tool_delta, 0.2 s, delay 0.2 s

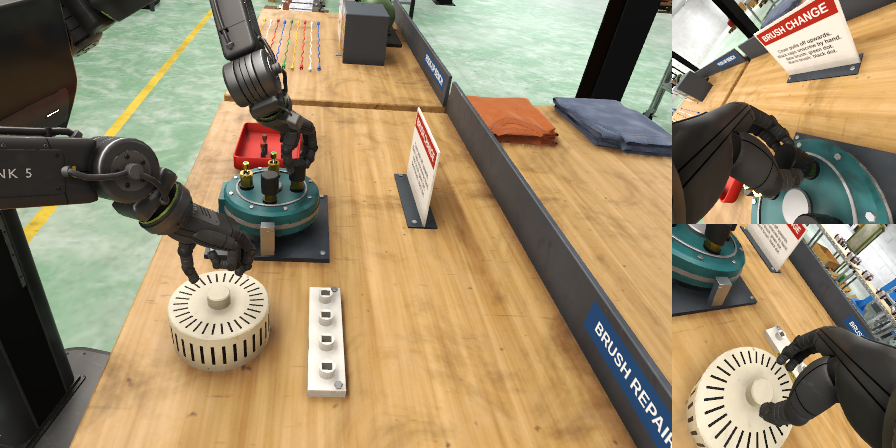R -131 436 515, 0 100 0, 91 0 41, 46, tips 12 10 104, 20 68 105, 6 69 105, -9 33 56, -18 32 50. L -40 418 798, 0 100 0, -58 0 -81, 23, tips 12 -21 104, 20 -56 105, 4 -57 104, -8 -34 51, -17 -33 46. Base. Camera 1435, 4 56 83, 100 -7 0

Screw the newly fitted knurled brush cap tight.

R501500500500500500500t500500500i500500500m500500500r500500500l500500500 L500500501499500617486t500489498i499505499m501505499r500500497l500500497 B500500500
